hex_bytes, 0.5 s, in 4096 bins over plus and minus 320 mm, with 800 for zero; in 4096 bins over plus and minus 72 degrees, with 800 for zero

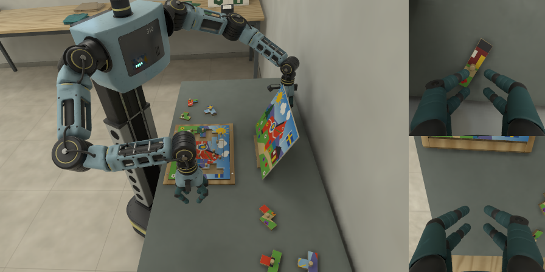R -95 725 523, 0 100 0, 100 0 -1, 24, tips 18 -20 131, 19 20 131, -19 19 131, -19 -19 131. L 331 808 1088, 0 100 0, -3 0 100, 24, tips 19 20 131, 19 -20 131, -19 -20 131, -19 20 131. Base. Camera 855, -5 67 74, 100 8 0

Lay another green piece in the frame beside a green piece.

7F8801800800800800C908008008008008008008008008008008008008047F4801800800800C8D800800800800800800800800800800800800800800800
